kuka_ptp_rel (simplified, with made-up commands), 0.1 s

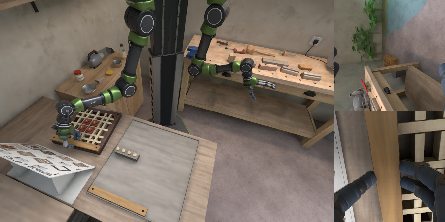R joints 69 17 86 -159 71 -38, 301 -715 57, -5 0 -100, -83 55 4, 27, tips 0 -24 145, 12 20 146, -12 20 146. L joints 43 -14 132 0 -92 0, 402 520 188, 66 62 -42, -31 -28 -91, 126, tips 0 75 145, 12 -74 147, -12 -74 147. Torso joints 701. Base. Camera 915 -400 882, -61 25 -75, 34 94 4

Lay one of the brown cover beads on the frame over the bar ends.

R: PTP_REL {A1 -0.05, A2 -0.03, A3 -0.30, A4 0.01, A5 -0.33, A6 -0.08}
R: GRIP(12.4)
